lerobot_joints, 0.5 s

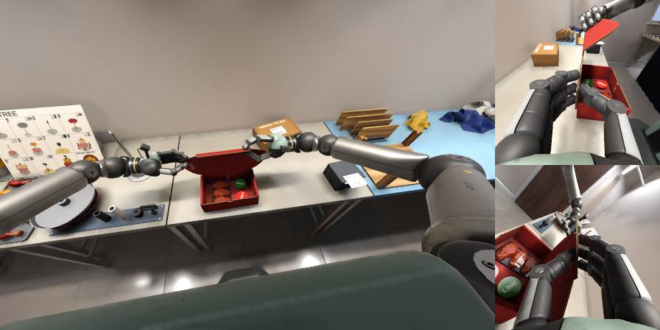R joints 61 55 -85 92 -5 54 94, 543 -73 228, -2 100 1, 55 0 84, 0, tips 0 -9 145, 23 8 147, 0 6 147, -23 5 145. L joints 59 61 -81 86 -20 53 138, 564 170 169, 9 -98 -18, -100 -9 -2, 0, tips 0 9 144, 23 -5 146, 0 -6 146, -23 -6 145. Torso joints 746. Base. Head -9 52. Camera 129 -11 666, 61 -9 -79, -15 -99 0
{"right_j1.pos": 60.6, "right_j2.pos": 54.6, "right_j3.pos": -84.9, "right_j4.pos": 92.3, "right_j5.pos": -4.6, "right_j6.pos": 53.6, "right_j7.pos": 94.0, "right_grip.pos": 0, "right_thumb_x.pos": 0.0, "right_thumb_y.pos": -8.7, "right_thumb_z.pos": 144.7, "right_index_x.pos": 23.0, "right_index_y.pos": 8.0, "right_index_z.pos": 147.4, "right_middle_x.pos": 0.0, "right_middle_y.pos": 6.2, "right_middle_z.pos": 146.7, "right_ring_x.pos": -23.0, "right_ring_y.pos": 4.8, "right_ring_z.pos": 145.3, "left_j1.pos": 58.5, "left_j2.pos": 60.6, "left_j3.pos": -81.1, "left_j4.pos": 86.3, "left_j5.pos": -19.9, "left_j6.pos": 53.5, "left_j7.pos": 138.0, "left_grip.pos": 0, "left_thumb_x.pos": 0.0, "left_thumb_y.pos": 8.9, "left_thumb_z.pos": 143.6, "left_index_x.pos": 23.0, "left_index_y.pos": -5.3, "left_index_z.pos": 145.5, "left_middle_x.pos": 0.0, "left_middle_y.pos": -5.8, "left_middle_z.pos": 146.4, "left_ring_x.pos": -23.0, "left_ring_y.pos": -6.3, "left_ring_z.pos": 145.5, "t1.pos": 746.4, "forward.pos": 0.0, "left.pos": 0.0, "turn_left.pos": 0.0, "pan.pos": -8.6, "tilt.pos": 51.6}

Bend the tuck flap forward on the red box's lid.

{"right_j1.pos": 63.5, "right_j2.pos": 53.9, "right_j3.pos": -92.8, "right_j4.pos": 91.0, "right_j5.pos": 2.5, "right_j6.pos": 54.3, "right_j7.pos": 56.9, "right_grip.pos": 0, "right_thumb_x.pos": 0.0, "right_thumb_y.pos": 14.7, "right_thumb_z.pos": 131.1, "right_index_x.pos": 23.0, "right_index_y.pos": -8.9, "right_index_z.pos": 140.1, "right_middle_x.pos": 0.0, "right_middle_y.pos": -7.3, "right_middle_z.pos": 140.7, "right_ring_x.pos": -23.0, "right_ring_y.pos": -1.9, "right_ring_z.pos": 142.1, "left_j1.pos": 58.6, "left_j2.pos": 60.6, "left_j3.pos": -81.1, "left_j4.pos": 86.3, "left_j5.pos": -20.0, "left_j6.pos": 53.6, "left_j7.pos": 138.0, "left_grip.pos": 0, "left_thumb_x.pos": 0.0, "left_thumb_y.pos": -13.5, "left_thumb_z.pos": 130.7, "left_index_x.pos": 23.0, "left_index_y.pos": 5.2, "left_index_z.pos": 139.8, "left_middle_x.pos": 0.0, "left_middle_y.pos": 7.0, "left_middle_z.pos": 139.9, "left_ring_x.pos": -23.0, "left_ring_y.pos": 4.0, "left_ring_z.pos": 140.6, "t1.pos": 746.3, "forward.pos": 0.1, "left.pos": 0.1, "turn_left.pos": 0.0, "pan.pos": -8.5, "tilt.pos": 51.7}
